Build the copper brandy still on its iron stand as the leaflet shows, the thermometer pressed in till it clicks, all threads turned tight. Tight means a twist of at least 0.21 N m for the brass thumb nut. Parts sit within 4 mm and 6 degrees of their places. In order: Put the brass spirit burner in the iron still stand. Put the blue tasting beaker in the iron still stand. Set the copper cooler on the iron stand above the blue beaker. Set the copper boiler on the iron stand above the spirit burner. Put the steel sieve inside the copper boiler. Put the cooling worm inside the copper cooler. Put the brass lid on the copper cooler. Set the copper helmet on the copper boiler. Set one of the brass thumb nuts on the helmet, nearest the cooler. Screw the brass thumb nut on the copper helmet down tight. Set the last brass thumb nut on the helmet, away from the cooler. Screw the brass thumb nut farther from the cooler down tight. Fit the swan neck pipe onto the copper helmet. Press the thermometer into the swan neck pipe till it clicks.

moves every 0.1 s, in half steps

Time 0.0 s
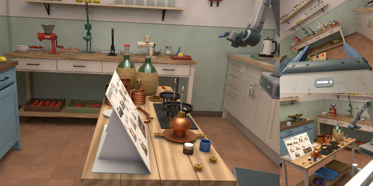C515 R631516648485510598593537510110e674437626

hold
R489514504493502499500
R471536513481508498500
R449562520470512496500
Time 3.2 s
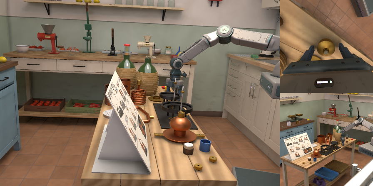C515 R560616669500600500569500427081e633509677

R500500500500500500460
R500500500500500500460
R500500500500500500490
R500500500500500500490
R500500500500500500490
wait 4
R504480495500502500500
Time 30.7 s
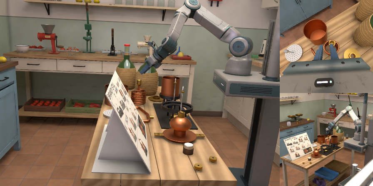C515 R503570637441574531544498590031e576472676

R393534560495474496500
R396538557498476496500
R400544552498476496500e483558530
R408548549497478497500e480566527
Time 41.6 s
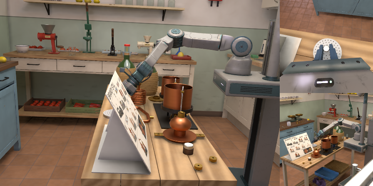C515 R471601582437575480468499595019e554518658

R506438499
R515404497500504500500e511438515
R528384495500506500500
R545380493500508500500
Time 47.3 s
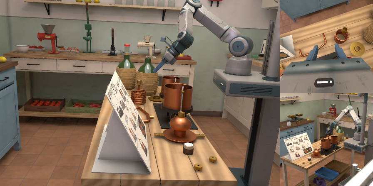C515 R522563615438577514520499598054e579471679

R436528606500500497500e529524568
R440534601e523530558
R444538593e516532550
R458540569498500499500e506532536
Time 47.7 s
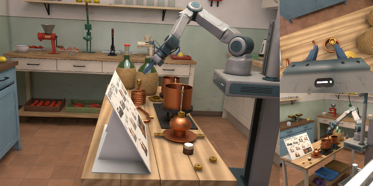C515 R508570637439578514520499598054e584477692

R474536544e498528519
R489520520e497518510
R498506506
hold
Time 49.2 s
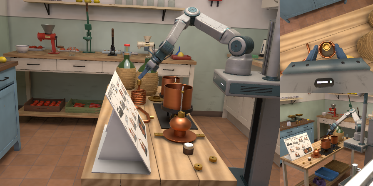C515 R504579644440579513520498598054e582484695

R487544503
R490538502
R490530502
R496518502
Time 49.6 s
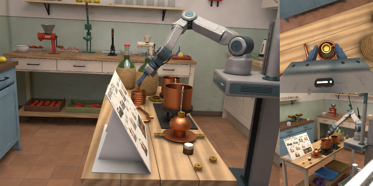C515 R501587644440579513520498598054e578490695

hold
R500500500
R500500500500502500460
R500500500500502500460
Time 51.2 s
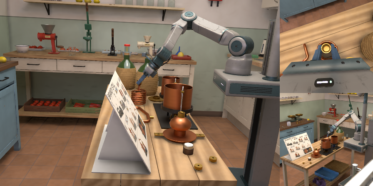C515 R501586644441579514521498598028e579490695

R506408499502502501500
R512384495502506501500
R520374491499510502500e549412478
R529376487499514502500e552418478
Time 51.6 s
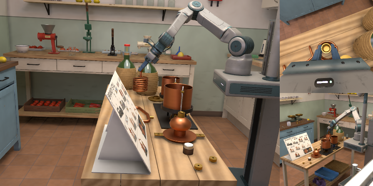C515 R504563643441579516525499597028e587473692

R544382484502522501500e550420468
R556388476502528501500
R572402469500536503500
R588418466500544503500
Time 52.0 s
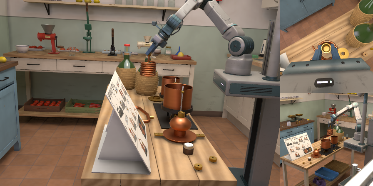C515 R516540639445579528544499590028e598455683

R600442461500550500500e533440431
R605464457500552500500e520454431
R600490461502550501500e506468433
R592510464502544501500e493480440
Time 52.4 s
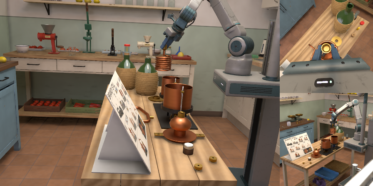C515 R537532630459579546573499568028e603445669

R566526474500532500500
R538530485500520500500
R518522494
hold
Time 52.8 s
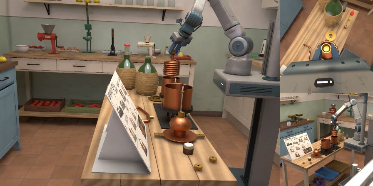C515 R547537626467578552583499555028e600444662

hold
hold
R499520502
R500542503
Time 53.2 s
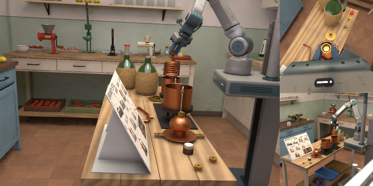C515 R547539626467579552584499555028e599445662

R502560501500500500500e456530500
R503568500e446540499
R500570500e446542497
R500568500e448540494
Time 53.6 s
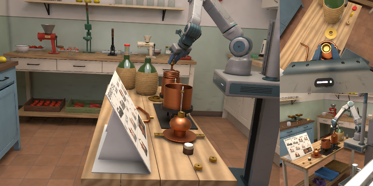C515 R547553626467578552584499555028e588453661

R503558500
R501544498
R501532498
R501524498
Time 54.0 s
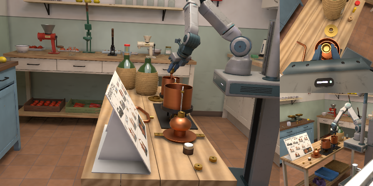C515 R547564626467578552584499555028e580459660

R502518501
R500514500
hold
R501500498
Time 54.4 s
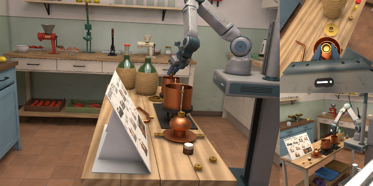C515 R547567626467578552584499555028e578461659

hold
hold
R500500500498500499514
hold
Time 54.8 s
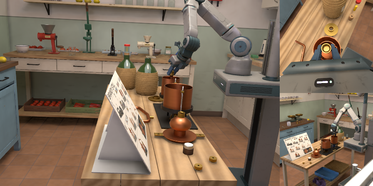C515 R547567626467579552584499555042e578461659

hold
hold
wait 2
R500474500e518486507
R499448502e535468511
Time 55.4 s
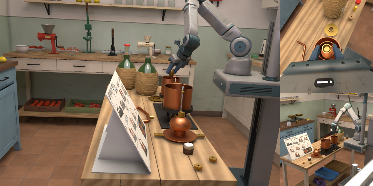C515 R547564626467579552584499555042e579460660

R493444505500498500500e539464512
R478456508500492500500e534474515
R451476519500478500500e525488529
R428494534502466501528e517502542
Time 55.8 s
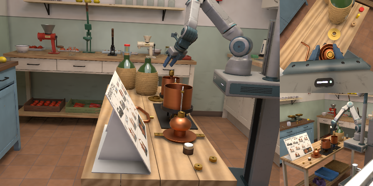C515 R540556629461579548577499564042e587455664

R418514549502456501500e513514560
R419532557499448502500
R436548569499444502500
R460560576499442502500
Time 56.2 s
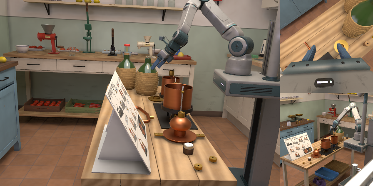C515 R524564643446579530547499588070e590459679

R488574581500442500500e536548605
R509586580500446500500
R527594574499452502500
R538596567499458502500
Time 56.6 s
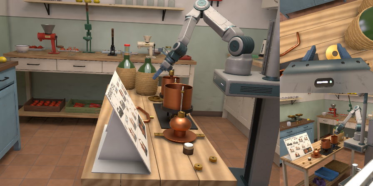C515 R527583659439579508511499599070e598471701

R539600556500466500500
R534602544500476500500
R522588523500486500500
R510564510500494500500
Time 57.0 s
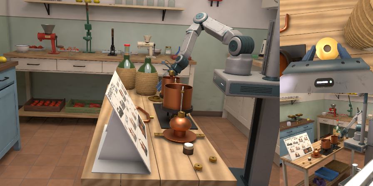C515 R533603667439579498494499600070e604490716

R503532503
R502510501
hold
hold
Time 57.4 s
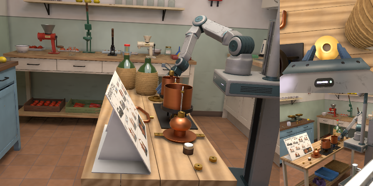C515 R534605668439579498494499600070e604495718

R493518499
R487536500
R487542500
R490536500
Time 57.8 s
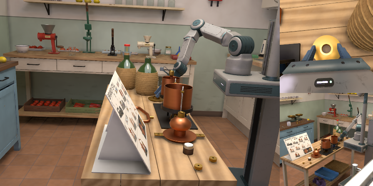C515 R531612668439579498494499600070e602501719

R494520498
hold
hold
R502500501498500499460
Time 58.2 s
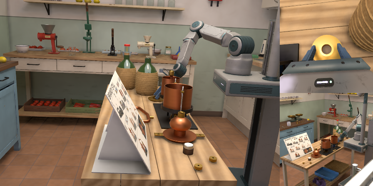C515 R531614667439579498494499600067e601504719

R500500500498500499460
R500500500500500500460
R500500500500500500490
R500500500500500500490
R500500500500500500490
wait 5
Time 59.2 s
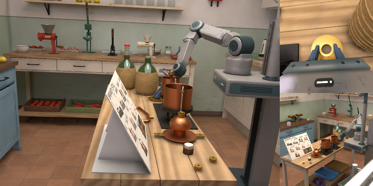C515 R531614668439579497494499600045e601504719

R498472499
R497442495500502500500
R487412484502508501500
R476394470502514501500
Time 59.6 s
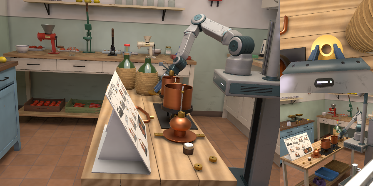C515 R529600665439579500499499600045e601493715

R466388456500520500500
R464390447500526500500
R466396438500534500500e470414413
R471398432500538500500
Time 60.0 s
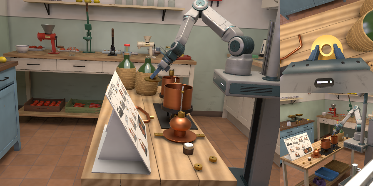C515 R521577653440579513520499598045e595471698

R485402428500544500500
R501406426500550500500
R526416428500552500500
R548428436500552500500e492460421
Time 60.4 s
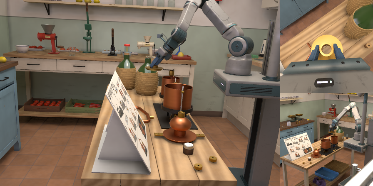C515 R523557637448579534554499584045e591457677

R571442445500552500500e498466431
R585460454500550500500e501470436
R586482465501542498500e499480448
R576502477501532498500e493494461
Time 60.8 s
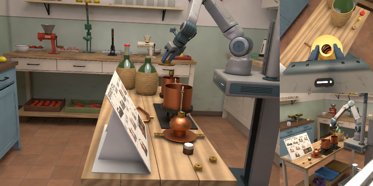C515 R541550627462578549579499561045e591450663

R554522488500522500500
R535532495500512500500
R514522499
R504508501
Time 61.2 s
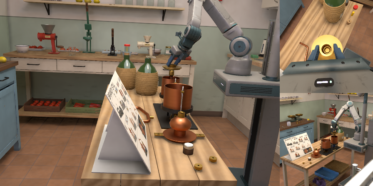C515 R547554626466578552583500555045e588452659

hold
hold
R499520502
R499540502
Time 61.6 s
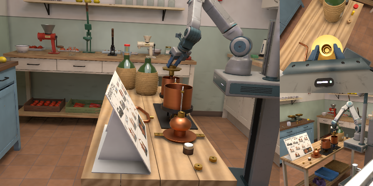C515 R547558627466578552584499555045e587453659

R499548502e462534499
R500544500
R501538498
R501530498
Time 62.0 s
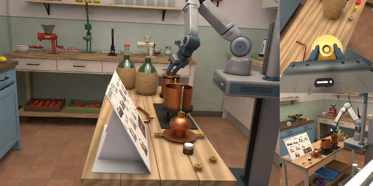C515 R547567626466578552583499555045e579459658

R500522500
R500514500
R500508500498502499500
hold
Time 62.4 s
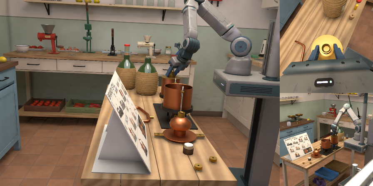C515 R547569626466578552584500555045e577462658

hold
R500502500500500500512
R500500500
hold
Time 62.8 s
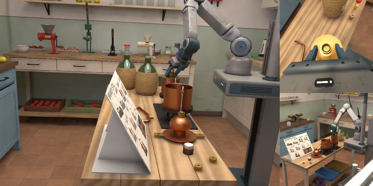C515 R547569626466578552584500555057e577462657

hold
hold
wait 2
R501474498
R499448494500498500500e535466508
